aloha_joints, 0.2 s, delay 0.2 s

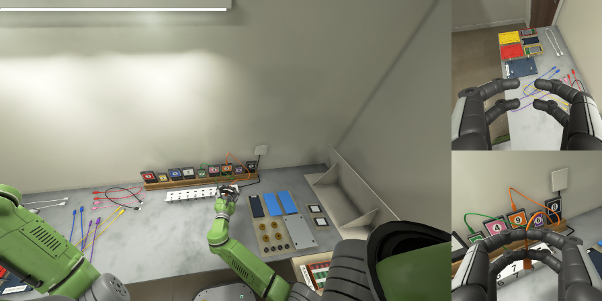R joints -42 -36 51 68 -65 -69 -146, 525 -88 136, 94 -30 -16, -33 -92 -21, 0, tips 18 -6 130, 18 6 130, -18 7 130, -18 -7 130. L joints 45 -19 74 83 115 127 -116, 357 592 328, 16 62 -77, 97 -26 0, 20, tips 18 18 131, 18 -18 130, -18 -18 130, -18 18 130. Torso joints 805. Base. Camera 113 -11 806, 71 -11 -69, -15 -99 0
[0.790, -0.328, 1.298, 1.450, 2.015, 2.223, -2.019, 0.16, 0.018, 0.018, 0.131, 0.018, -0.018, 0.130, -0.018, -0.018, 0.130, -0.018, 0.018, 0.130, -0.725, -0.625, 0.887, 1.183, -1.127, -1.205, -2.549, 0.00, 0.018, -0.006, 0.130, 0.018, 0.006, 0.130, -0.018, 0.007, 0.130, -0.018, -0.007, 0.130, 0.805, 0.000, 0.000, 0.000]

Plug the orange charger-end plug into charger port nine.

[0.790, -0.328, 1.297, 1.450, 2.015, 2.222, -2.018, 0.16, 0.018, 0.018, 0.131, 0.018, -0.018, 0.131, -0.018, -0.018, 0.131, -0.018, 0.018, 0.131, -0.363, -0.467, 0.600, 1.128, -2.075, -0.686, -2.183, 0.00, 0.018, 0.007, 0.121, 0.018, -0.014, 0.115, -0.018, -0.014, 0.114, -0.018, 0.014, 0.115, 0.805, 0.000, 0.000, 0.000]
